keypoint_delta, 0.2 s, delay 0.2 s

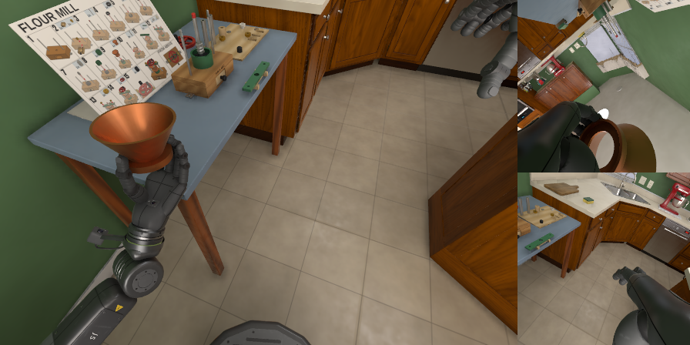R 259 160 302, -25 97 8, 32 0 95, 96, tips 15 -36 107, 21 130 107, 4 130 108, -12 131 104, -30 124 85. L -189 283 272, 5 -98 20, -34 -20 -92, 66, tips 16 -7 124, 21 -88 125, 4 -86 125, -13 -83 121, -28 -85 109. Base. Head 4 45. Camera 1292, -1 79 62, 100 1 0

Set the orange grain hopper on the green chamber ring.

R501500500499501501499501501t499500500i500500500m500500500r500501501l500501499 L603487530499507489493487462t500479499i499512500m500505500r501503500l500500500 B500500500
